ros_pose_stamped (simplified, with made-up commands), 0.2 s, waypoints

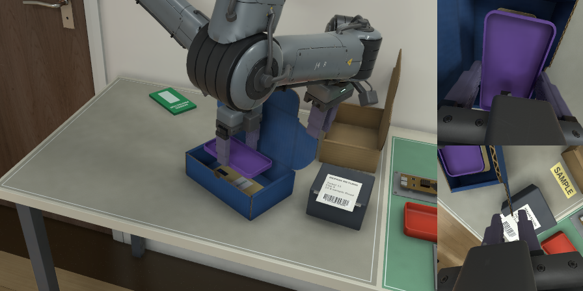R 257 -103 1007, -1 14 -99, 97 24 2, 24. L 147 27 899, 0 0 -100, -97 -22 0, 79. Base. Camera -357 -735 1540, 42 71 -57, 87 -49 3
right_pose: {position: {x: 0.2566, y: -0.1026, z: 1.0066}, orientation: {x: -0.616, y: -0.785, z: -0.051, w: 0.047}}
right_gripper: {position: 0.0241}
left_pose: {position: {x: 0.1468, y: 0.0270, z: 0.8989}, orientation: {x: 0.782, y: -0.623, z: 0.003, w: 0.000}}
left_gripper: {position: 0.0785}
base: {forward: 0.0000, left: 0.0000, turn_left: 0.000}

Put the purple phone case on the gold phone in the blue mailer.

right_pose: {position: {x: 0.2565, y: -0.1026, z: 1.0066}, orientation: {x: -0.619, y: -0.782, z: -0.052, w: 0.048}}
left_pose: {position: {x: 0.1486, y: 0.0283, z: 0.8372}, orientation: {x: 0.782, y: -0.623, z: 0.003, w: 0.000}}
left_gripper: {position: 0.0773}
